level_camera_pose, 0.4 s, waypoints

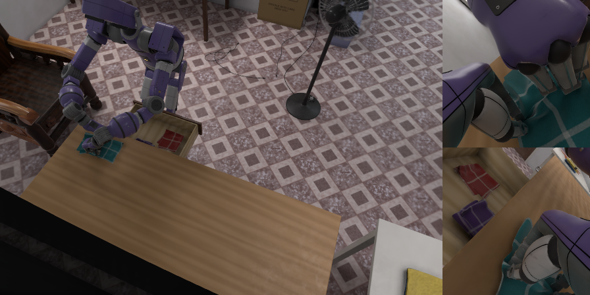R -625 1368 876, -2 99 -14, 96 -2 -27, 0, tips 14 39 125, 17 51 125, 6 43 64, -10 42 57. L -651 1368 790, -6 99 -13, 96 2 -28, 0, tips 15 -33 125, 17 -48 125, 6 -45 63, -10 -42 56. Base. Camera 2184, 1 86 52, 100 -1 0
R344842469498599486596498473000t500500500i500500500m500500500r500500500 L337842447494599487596502472000t500500500i500500500m500500500r500500500 B500500500

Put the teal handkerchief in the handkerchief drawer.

R343842469498599486596498473000t503516494i502485495m500502498r500501499 Lt502484495i503514494r500499500
